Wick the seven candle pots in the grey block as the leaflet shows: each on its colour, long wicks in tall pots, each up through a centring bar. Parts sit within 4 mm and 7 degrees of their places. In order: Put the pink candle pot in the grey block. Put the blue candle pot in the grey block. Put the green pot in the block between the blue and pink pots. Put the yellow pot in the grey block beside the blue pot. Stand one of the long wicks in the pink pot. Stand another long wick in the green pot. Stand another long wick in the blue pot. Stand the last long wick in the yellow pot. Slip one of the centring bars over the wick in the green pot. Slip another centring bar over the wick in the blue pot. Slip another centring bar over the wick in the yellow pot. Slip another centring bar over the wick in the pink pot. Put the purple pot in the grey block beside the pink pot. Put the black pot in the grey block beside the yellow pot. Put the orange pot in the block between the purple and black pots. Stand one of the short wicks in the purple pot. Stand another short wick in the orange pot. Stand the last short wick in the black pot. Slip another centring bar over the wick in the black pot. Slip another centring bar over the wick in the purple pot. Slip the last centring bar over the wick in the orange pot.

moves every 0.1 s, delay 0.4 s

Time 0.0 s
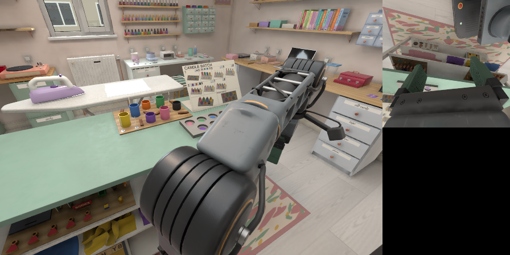C532 R556575340500600501438501422094e500542278 E448533

hold
R500498500
R500494500e500494500
R500488500e500487500
R500483500e500481500
R500478500e500479500
R500473500e501478501
R500474500e501479501
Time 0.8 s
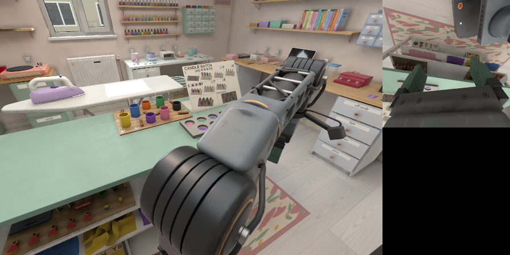C532 R556575340500600501438501422094e501542278 E448533

R500477500e500479500
R500480500e500479500
R500479500e500479500
R500480500e500479500
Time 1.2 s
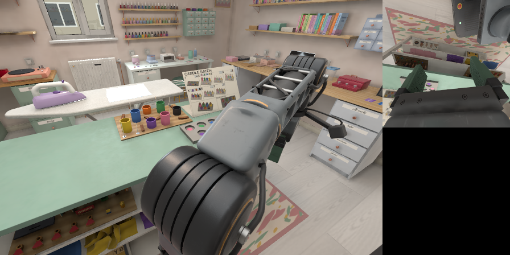C532 R556574340500600501438501422094e501542279 E448533

R500480500e500479500
R500480500e500479500
R500479500e500479500
R500479500e500479500
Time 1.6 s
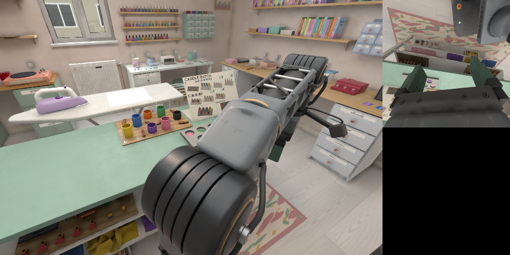C532 R556574340500600501438501422094e501543279 E448533

R500479501e500479500
R500479501e500479500
R500480500e500479500
R500480500e500479500
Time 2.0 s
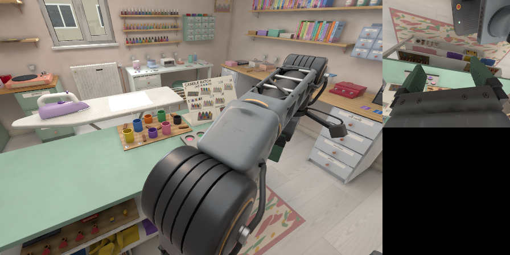C532 R556574340500600501438501422094e501542279 E448533

R500481500e499479499
R500485500e499479499
R500491500e499486499
hold
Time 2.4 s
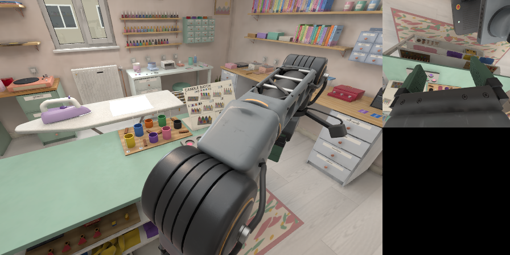C532 R556574340500600501438501422094e501542279 E448533

hold
hold
hold
hold
